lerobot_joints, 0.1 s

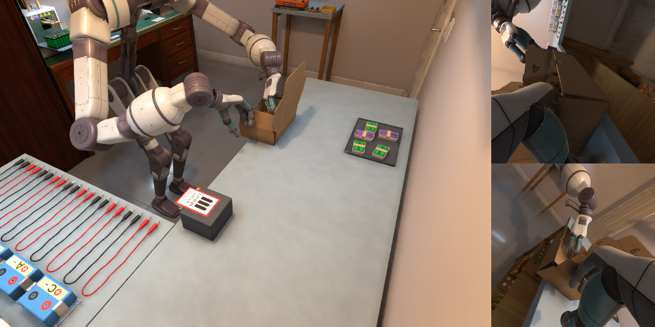R joints 42 38 -15 113 71 -74 -58, 668 -194 945, 40 7 -91, 12 98 13, 46, tips 21 25 153, 30 91 155, 6 91 154. L joints 57 45 -53 107 59 -40 -57, 723 96 864, 65 -5 -76, 1 100 -5, 80, tips 21 -7 153, 30 -108 154, 5 -108 154. Torso joints 494. Base. Camera 1125 -1015 1582, -36 66 -66, 88 47 -1
{"right_j1.pos": 42.1, "right_j2.pos": 38.3, "right_j3.pos": -15.2, "right_j4.pos": 112.9, "right_j5.pos": 70.8, "right_j6.pos": -73.9, "right_j7.pos": -58.0, "right_grip.pos": 38, "right_thumb_x.pos": 21.2, "right_thumb_y.pos": 24.7, "right_thumb_z.pos": 153.5, "right_index_x.pos": 29.6, "right_index_y.pos": 90.5, "right_index_z.pos": 154.9, "right_middle_x.pos": 5.7, "right_middle_y.pos": 91.2, "right_middle_z.pos": 154.1, "left_j1.pos": 57.4, "left_j2.pos": 45.4, "left_j3.pos": -52.6, "left_j4.pos": 107.4, "left_j5.pos": 59.0, "left_j6.pos": -39.8, "left_j7.pos": -57.4, "left_grip.pos": 68, "left_thumb_x.pos": 20.9, "left_thumb_y.pos": -7.1, "left_thumb_z.pos": 153.2, "left_index_x.pos": 30.0, "left_index_y.pos": -108.1, "left_index_z.pos": 154.3, "left_middle_x.pos": 5.5, "left_middle_y.pos": -107.8, "left_middle_z.pos": 154.3, "t1.pos": 493.6, "forward.pos": 0.0, "left.pos": 0.0, "turn_left.pos": 0.0}

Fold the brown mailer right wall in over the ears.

{"right_j1.pos": 44.5, "right_j2.pos": 37.5, "right_j3.pos": -18.9, "right_j4.pos": 114.8, "right_j5.pos": 64.0, "right_j6.pos": -73.3, "right_j7.pos": -59.0, "right_grip.pos": 38, "right_thumb_x.pos": 21.5, "right_thumb_y.pos": 24.4, "right_thumb_z.pos": 153.5, "right_index_x.pos": 29.5, "right_index_y.pos": 90.6, "right_index_z.pos": 154.9, "right_middle_x.pos": 5.7, "right_middle_y.pos": 91.7, "right_middle_z.pos": 154.1, "left_j1.pos": 57.9, "left_j2.pos": 44.6, "left_j3.pos": -53.5, "left_j4.pos": 106.6, "left_j5.pos": 57.4, "left_j6.pos": -41.7, "left_j7.pos": -57.2, "left_grip.pos": 69, "left_thumb_x.pos": 21.0, "left_thumb_y.pos": -7.2, "left_thumb_z.pos": 153.2, "left_index_x.pos": 36.7, "left_index_y.pos": -110.6, "left_index_z.pos": 154.7, "left_middle_x.pos": 5.5, "left_middle_y.pos": -108.0, "left_middle_z.pos": 154.3, "t1.pos": 492.7, "forward.pos": 0.0, "left.pos": 0.0, "turn_left.pos": 0.0}
